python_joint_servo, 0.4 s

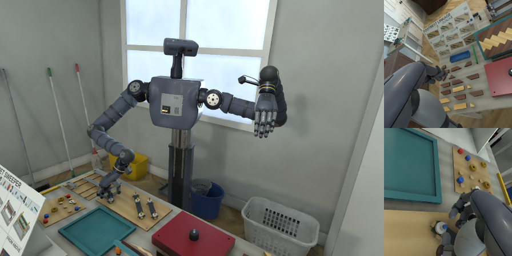R joints 35 37 -74 107 13 -98 114, 439 -187 34, -5 5 -100, 67 -74 -7, 15, tips 17 26 107, 17 68 108, 6 43 73, -10 41 64, -21 39 59. L joints 8 78 34 116 83 -99 19, 408 454 470, 0 0 -100, -100 0 0, 96, tips 15 12 123, 21 -106 124, 4 -106 125, -13 -107 122, -28 -104 102. Torso joints 784. Base. Camera 1260 415 718, -92 -24 -30, -27 96 6
right.servo_j([0.608, 0.639, -1.289, 1.876, 0.232, -1.713, 1.982])
right.gripper.move(0.015)
right.move_thumb(0.017, 0.026, 0.107)
right.move_index(0.017, 0.068, 0.108)
right.move_middle(0.006, 0.043, 0.073)
right.move_ring(-0.010, 0.041, 0.064)
right.move_little(-0.021, 0.039, 0.059)
left.servo_j([0.140, 1.367, 0.600, 2.021, 1.446, -1.725, 0.334])
left.gripper.move(0.096)
left.move_thumb(0.015, 0.012, 0.123)
left.move_index(0.021, -0.106, 0.124)
left.move_middle(0.004, -0.106, 0.125)
left.move_ring(-0.013, -0.107, 0.122)
left.move_little(-0.028, -0.104, 0.102)
torso.move(0.784)
base.move(0.000, 0.000, 0.000)

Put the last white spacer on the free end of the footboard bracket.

right.servo_j([0.654, 0.820, -1.287, 1.921, 0.278, -1.535, 1.841])
right.move_thumb(0.017, 0.027, 0.107)
right.move_middle(0.006, 0.043, 0.074)
right.move_ring(-0.010, 0.040, 0.066)
right.move_little(-0.021, 0.040, 0.059)
left.servo_j([0.140, 1.366, 0.600, 2.023, 1.446, -1.725, 0.334])
